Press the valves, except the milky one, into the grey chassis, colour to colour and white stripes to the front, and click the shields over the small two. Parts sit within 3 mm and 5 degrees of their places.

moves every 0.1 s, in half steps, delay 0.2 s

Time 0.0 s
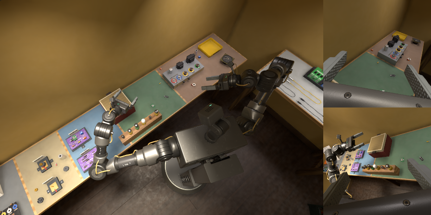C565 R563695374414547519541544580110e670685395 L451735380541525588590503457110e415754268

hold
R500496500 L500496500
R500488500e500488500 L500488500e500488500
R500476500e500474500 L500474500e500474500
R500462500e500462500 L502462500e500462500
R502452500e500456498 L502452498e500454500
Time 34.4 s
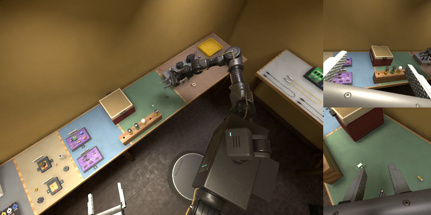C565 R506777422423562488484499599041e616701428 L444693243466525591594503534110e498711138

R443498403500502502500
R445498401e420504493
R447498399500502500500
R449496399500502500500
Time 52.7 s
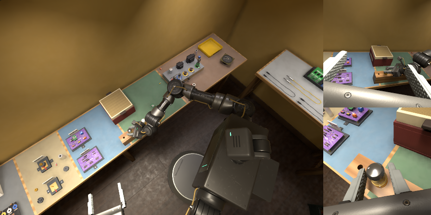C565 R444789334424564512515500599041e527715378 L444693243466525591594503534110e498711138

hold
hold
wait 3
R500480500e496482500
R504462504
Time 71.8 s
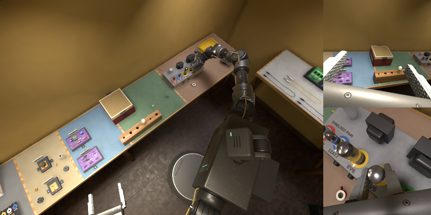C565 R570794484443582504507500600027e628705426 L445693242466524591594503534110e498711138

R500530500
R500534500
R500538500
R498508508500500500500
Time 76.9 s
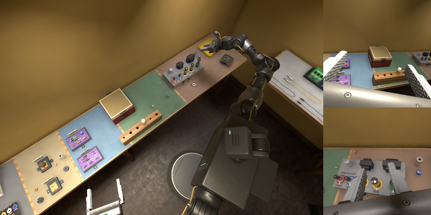C565 R586743489438564545560500580041e666703410 L441692250470524592595503530110e490711144

R502502504 B542497432
B542497429
B541497431
B538498437
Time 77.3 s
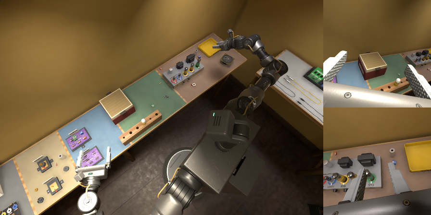C565 R614744496448565556574500568041e678703402 L426693290488525596599502511110e455711175

B533498446
R500500500 B526499457
R500498496 B518499470
B508499486
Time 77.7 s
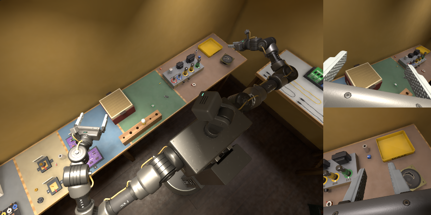C565 R644744497460565565585500552041e689703392 L419693331507525597600502492110e425711213

R498496494 L502498488
L502498488
hold
R500500502
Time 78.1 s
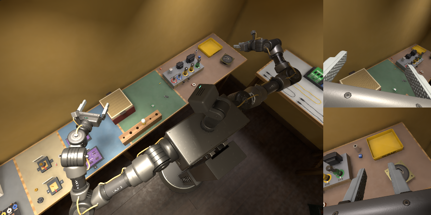C565 R653744497464565567588500547041e691703389 L419693343513525596599503486110e418711225

hold
hold
hold
hold
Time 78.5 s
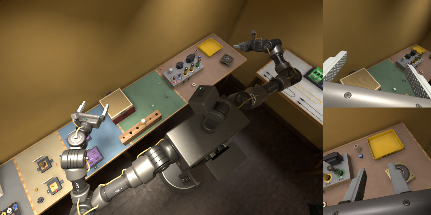C565 R652744496464565567588500547041e691703389 L419693342513525596599503486110e419712225

hold
hold
B500500500
R500504502 L500504502
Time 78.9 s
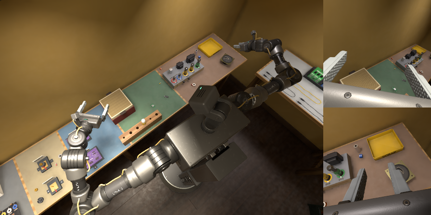C565 R653744496464565567588500547041e691703389 L419693342513524596599503486110e419711225

R500514500e500514500 L500514500e500514500
R500526498e500528500 L500526498e500528500
R500538498e500540500 L500538498e500540500
R500548500e500542500 L500548500e502548500
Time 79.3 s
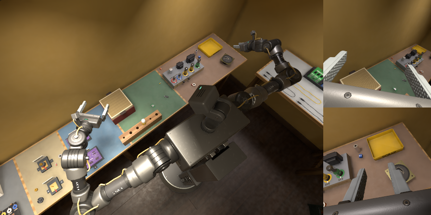C565 R653745496464565567588500547041e691704389 L419694343513525596599503486110e419713225

R500550502e500540498 L500550502e502548500
R500542500e500536500 L500542500e500540500
R500542498e500540500 L500542500e500542500
R500538500e500540500 L500540498e500540500
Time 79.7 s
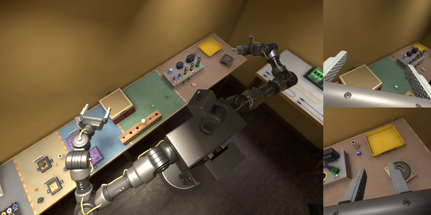C565 R652754496464565567588500547041e691712389 L419703342513525596599503486110e419722225

R500538500e500542500 L500538500e500540500
R500538500e500540500 L500536500e500536500
R500538500e500536500 L500536500e500536500
R500538500e500536500 L500538500e500538500
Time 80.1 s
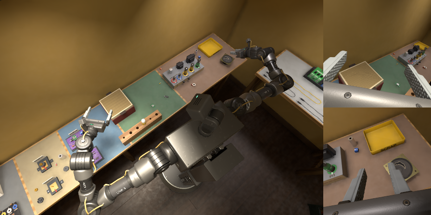C565 R653762496464565567588500547041e691720389 L419712342513525596599503486110e419730225

R500536500e500538500 L500538500e500538500
R500534500e500538500 L500536500e500536500
R500534500e500536500 L500534500e500534500
R500534500e500536500 L500534500e500534500
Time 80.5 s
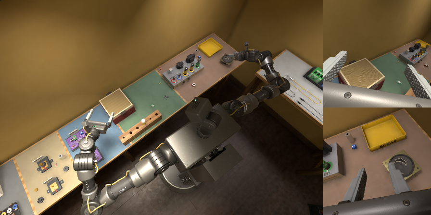C565 R653770496464565567588500547041e691728389 L419719342513525596599503486110e419738225

R500536500e500534500 L500534500e500536500
R500536498e500534500 L500534498e500536500
R500536498e500534500 L500536498e500536500
R500534500e500536500 L500536500e500534500
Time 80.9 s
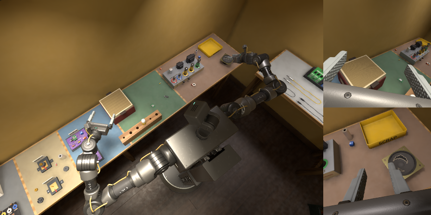C565 R653777496464565567588500547041e691735389 L419726342513525596599503486110e419745225

R500532500e500536500 L500534500e500534500
R500526500e500534502 L500526500e498528500
R500516500e500528502 L500516500e498518500
hold
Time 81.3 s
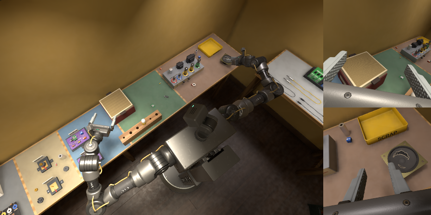C565 R653784496464565567588500547041e691742389 L419733342513525596599503486110e419752225

hold
hold
hold
hold
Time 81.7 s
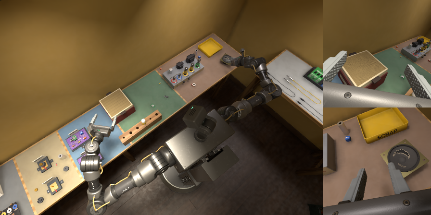C565 R652786496464565567588500547041e691746389 L419735342513524596599503486110e419754225

L484510492498496500460
L468522480496492498460
L444538467494488498460
L425548457492482498460
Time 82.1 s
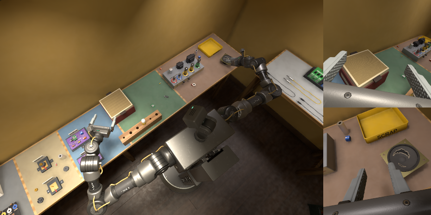C565 R653786496464565567588500547041e691746389 L417736341511525596599503488103e419755225

L415556451490480496460
L411560447488478496500
L409560445488478496500
L409560447488478496500
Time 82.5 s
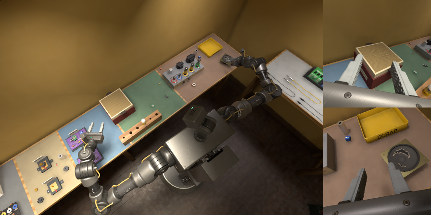C565 R652786496464565567588500547041e691746389 L403746333500531595600500500046e422763224

L407560447488478496500
L407560445488476498500
L407560445488476498500
L409560445490478498500
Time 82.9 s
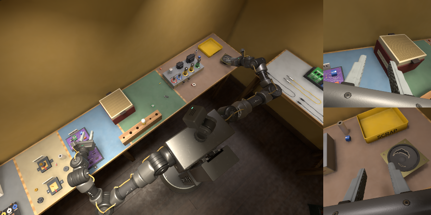C565 R653786496464565567588500547041e691746389 L384758322488538592599498514042e425768222

L409560445490478496500
L407562443488476496500
L407560445488476498500
L409560445488476498500
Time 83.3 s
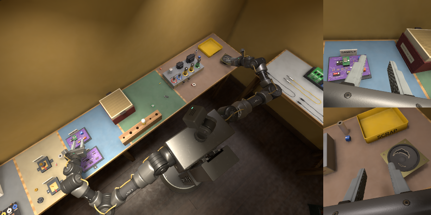C565 R653786496464565567588500547041e691746389 L366771311475545586596497529042e426769220

L407558443488476498500
L409558443488478496500
L411558445488478496500
L415554447490478498500
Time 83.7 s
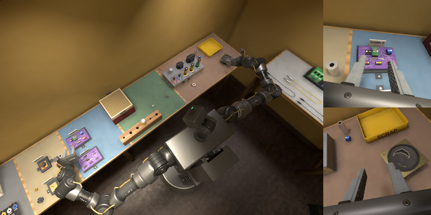C565 R653786496464565567588500547041e691746389 L348783299463552577590498544042e425767220

L427544455490480498500
L442536463492484500500
L458524474494490500500
L472518482496492500500
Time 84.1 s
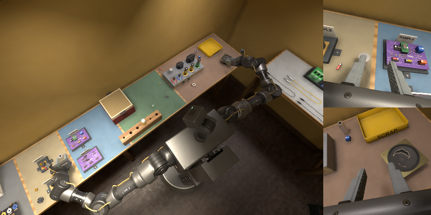C565 R652786496464565567588500547041e691746389 L332793290455558568583499556042e422760222

L484506492
hold
hold
hold
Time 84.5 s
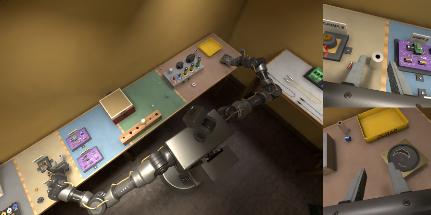C565 R652786496464565567588500547041e691746389 L327797287452559565581500559042e420757224

L498514504
L494532510
L490544518
L488548522
L486544522
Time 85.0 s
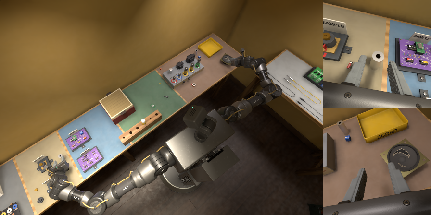C565 R653786496464565567588500547041e691746389 L327799287452559565580500559042e420757224

L486538522
L486528520
L486518520
L488510516
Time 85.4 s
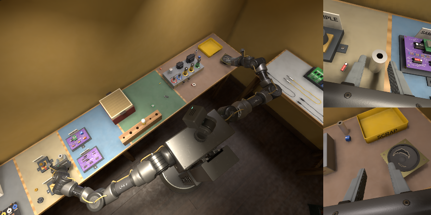C565 R652786496464565567588500547041e691746389 L324808292452559565581500559042e417760229

L492506512
hold
hold
L500500500
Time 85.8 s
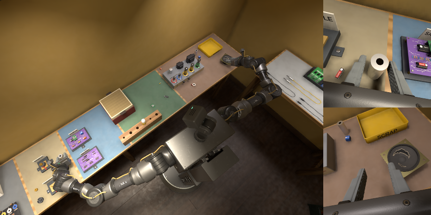C565 R652786496464565567588500547041e691746389 L322811295452559565581500559042e415762234

L500500500500500500460
L500500500500500500460
L500500500500500500460
hold
L500500500500500500472
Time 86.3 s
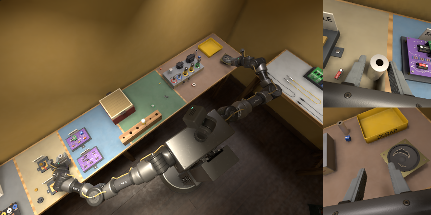C565 R652786496464565567588500547041e691746389 L322811296452559565581500559041e415762235

hold
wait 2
L500480498
L500456498
L502424500
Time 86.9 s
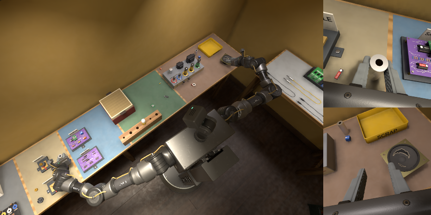C565 R652786496464565567588500547041e691746389 L322811296452559565581500559027e415762235

L504404502
L508388506
L516386512500502500500
L528388522500504500500
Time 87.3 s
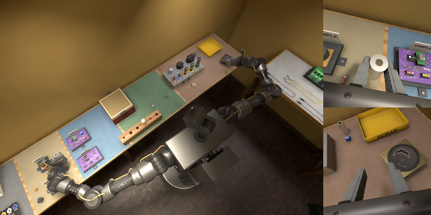C565 R652786496464565567588500547041e691746389 L322795296452559565580500559027e415754232

L538394532e510434478
L552412541500506500500e516412468
L567430549500508500500e520414472
L581448559502508498500
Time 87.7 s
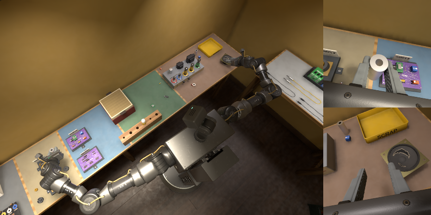C565 R652786496464565567588500547041e691746389 L328773301453559565581500558027e415742228

L587464567502508498500
L589480571500510500500
L591494571500510500500
L593502575500510500500
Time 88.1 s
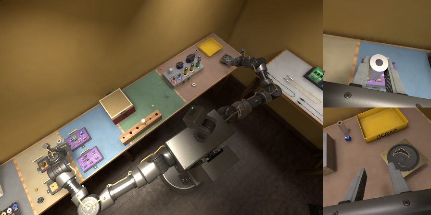C565 R653786496464565567588500547041e691746389 L344763313457559568584500554027e419729223

L595504575500510498500
L595506575500510498500
L593506573502510500500e469590546
L591506573500510500500e469580562
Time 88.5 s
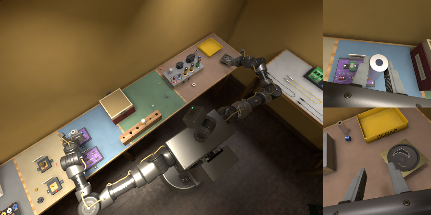C565 R653786496464565567588500547041e691746389 L364764328461560570588500548027e418731224

L593504573500510500500e471564572
L595504575500510500500e471548578
L595504575500510500500e475518574
L595504573500510500500e477500574
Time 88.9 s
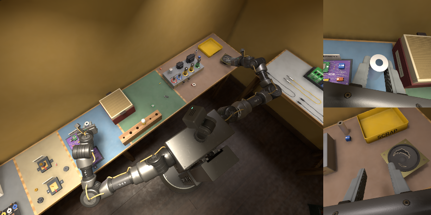C565 R652786496464565567588500547041e691746389 L382765343466559573591500542027e412748236

L595504573500510498500e477492576
L595506573500510498500e479484584
L593506573500510500500e483476590
L595504573500510500500e487466594
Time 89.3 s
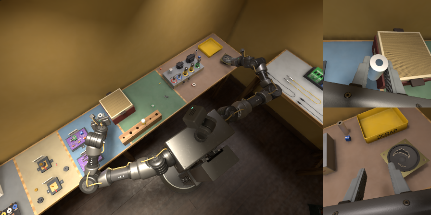C565 R653786496464565567588500547041e691746389 L402766358471559575593500536027e407750251

L597504573500510500500e489462598
L595504573500510500500e495454602
L595506573500510500500e503444604
L595506573500510498500e511436606
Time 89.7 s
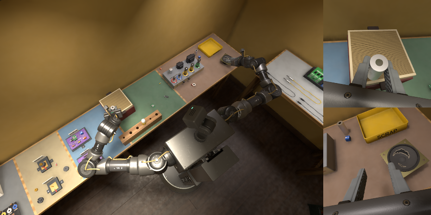C565 R653786496464565567588500547041e691746389 L421767373476559577595500530027e404744270

R500500500 L595504573500510498500e521432610
L595504571500508500500e529430608
L595506571500508500500e539432608
L593506571500510500500e547434601
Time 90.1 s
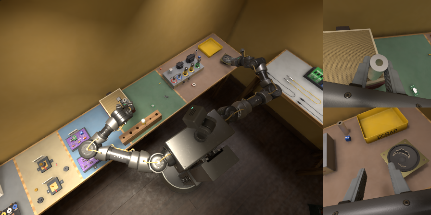C565 R652786496464565567588500547041e691746389 L440768388481559578597500524027e406732292

L593504573500510500500e553450601
L595504573500510500500
L595506571500510500500
L595506571500510500500
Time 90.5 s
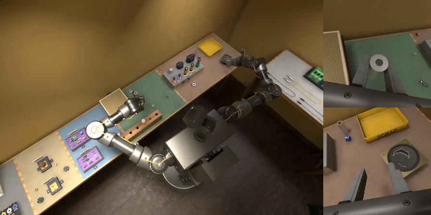C565 R653786496464565567588500547041e691746389 L459769402486559579598500517027e415719314

L595504573500508500500
L593502571500508500500
L595502571502510500500
L595504571502510498500e571504565
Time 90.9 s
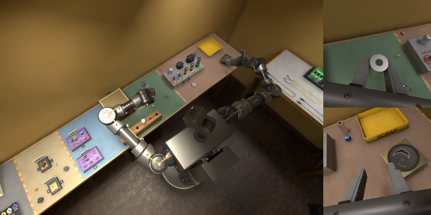C565 R652786496464565567588500547041e691746389 L479770417491560580599500511027e429718333

L595506571500510498500e575508563
L595504573500510500500e577518561
L593504571502510500500e575526555
L593506573502510500500e579526551
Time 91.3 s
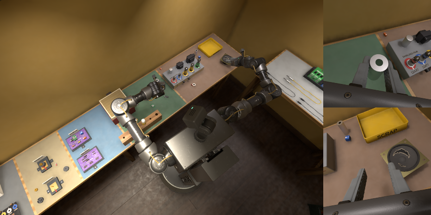C565 R653786496464565567588500547041e691746389 L498771432496560580600500505027e444719348

L593508571500508500500e587520547
L587508567500508500500e584512539
L583510561502508500500
L567512551502508500500
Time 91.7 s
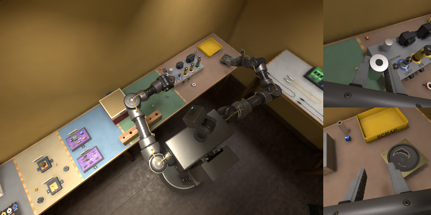C565 R652786496464565567588500547041e691746389 L517772446501560580600500499027e460724359

L552514539
L532516528502504498500
L516520514
L504514504500502500500
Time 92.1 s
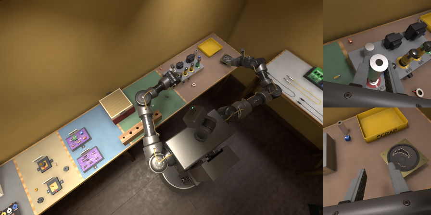C565 R653786496464565567588500547041e691746389 L531775456504560580600500494027e475726364

L500506500
hold
hold
L500516500
L502532500
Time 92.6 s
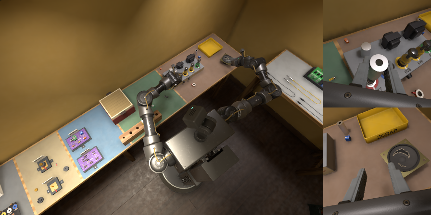C565 R653786496464565567588500547041e691746389 L532778458505559580600500493027e478728365

L502544498
L500544498
L500542498
L500536500
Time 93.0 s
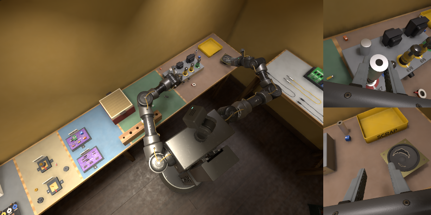C565 R653786496464565567588500547041e691746389 L532783458505560580600500493027e478732365

L500530500
L500524500
L498518498
L500512498
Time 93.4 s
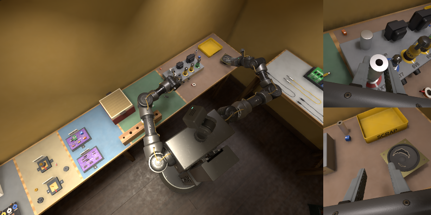C565 R653786496464565567588500547041e691746389 L532791458506560580600500493027e478737366

hold
L500502500
hold
hold
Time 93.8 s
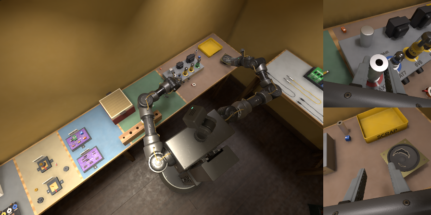C565 R653786496464565567588500547041e691746389 L532794457506560580600500493027e477738366

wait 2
L500506498
L500510500
L500512500
L498512500
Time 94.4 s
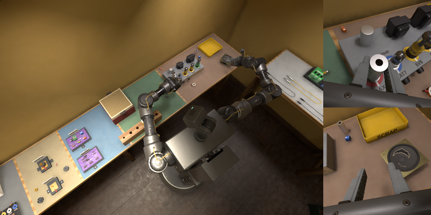C565 R653786496464565567588500547041e691746389 L532795457505560580600500493027e477739366

L498512498
L498512500
L500518500
L500522500
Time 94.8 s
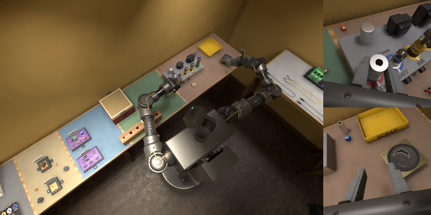C565 R653786496464565567588500547041e691746389 L532796458506559581600500493027e477740366

L500528500
L500532500
L500536500
L498540500
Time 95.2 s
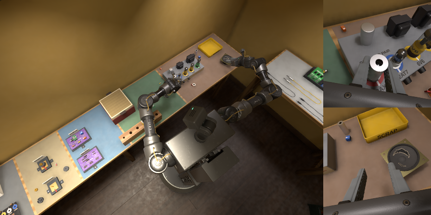C565 R653786496464564567588500547041e691746389 L532796457505557582600500494027e477741366

L498544500
R498504506 L498504502496500500500
hold
hold
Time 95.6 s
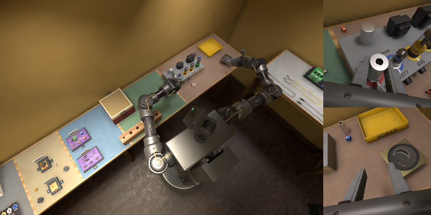C565 R653786495464564568588500547041e691746389 L532797457505556583600500494027e477742366

hold
hold
hold
L498502500494500500514
